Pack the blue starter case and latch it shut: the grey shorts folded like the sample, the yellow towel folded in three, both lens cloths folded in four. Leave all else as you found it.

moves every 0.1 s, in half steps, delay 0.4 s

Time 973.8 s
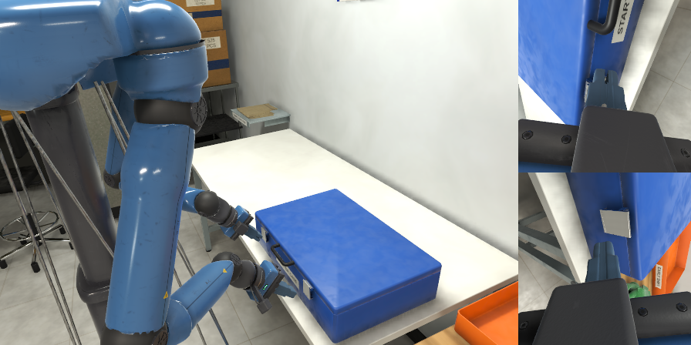C525 R510676437568567529562426526000e442609350 L488672496559577525429564470010e383615513

L526504467
L524504473
L516504481
L509504489
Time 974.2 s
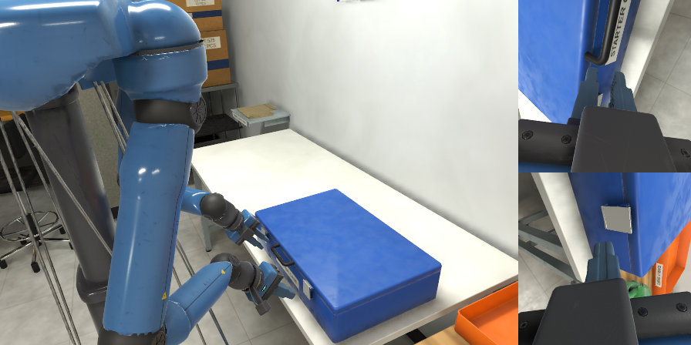C525 R509676437568567529562426526000e442609350 L492672488557578525428562470018e390617513

L504502495
hold
hold
hold
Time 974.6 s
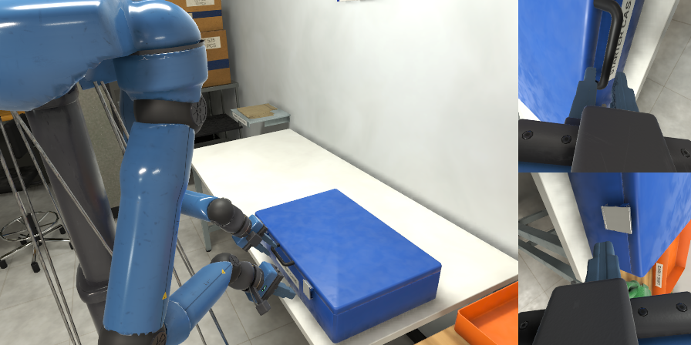C525 R509676437568567529562426526000e442609350 L497673481557579525427562469021e397620510

hold
hold
R498498499
hold
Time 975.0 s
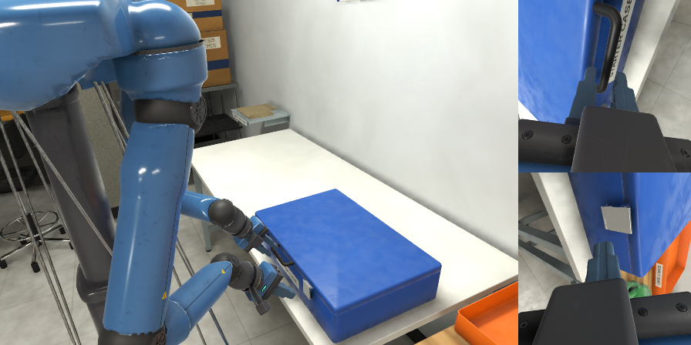C525 R509676437568567529562426526000e442609350 L498673481557579524427562469021e398620510

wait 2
L502502501
L504506502
L507510503
L509514504
L511518505498500499500
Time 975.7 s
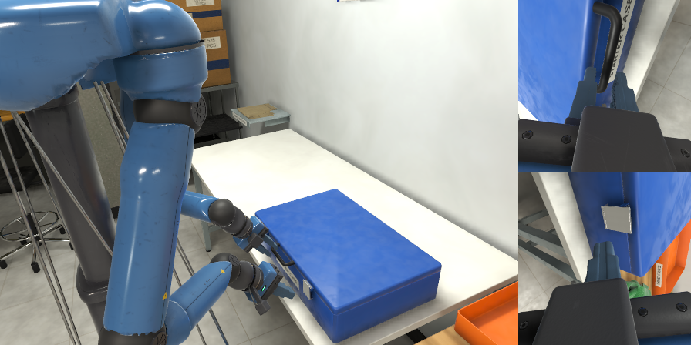C525 R509676437568567529562426526000e443608349 L498673481557579524427562469021e397620510

L513520505
R500500500 L513520505
L510516506
L507510503
